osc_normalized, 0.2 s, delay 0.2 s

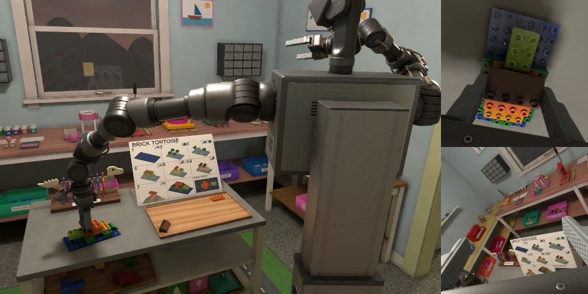R 487 33 696, 55 82 -16, 71 -56 -43, 110. L 215 820 75, 0 0 -100, 80 60 0, 62. Base. Camera -878 341 738, 95 -2 -31, -1 -100 2

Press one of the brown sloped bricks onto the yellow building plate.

[0.000, 0.000, 0.000, 0.000, 0.000, 0.000, -1.00, 0.006, -0.001, -0.017, 0.000, 0.000, 0.000, 0.04, 0.000, 0.000, 0.000]
